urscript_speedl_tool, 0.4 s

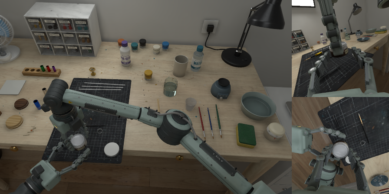R -234 654 374, 0 100 0, 61 0 79, 50. L -237 687 368, 61 0 79, 79 0 -61, 76. Camera 755, 1 75 66, 100 -1 0

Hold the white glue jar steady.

speedl(in_tool([0.001, 0.001, 0.020, -0.01, 0.00, 0.02]), a=5) # right
rq_move(158) # right
speedl(in_tool([0.000, 0.000, 0.000, 0.00, 0.00, 0.00]), a=5) # left
rq_move(88) # left
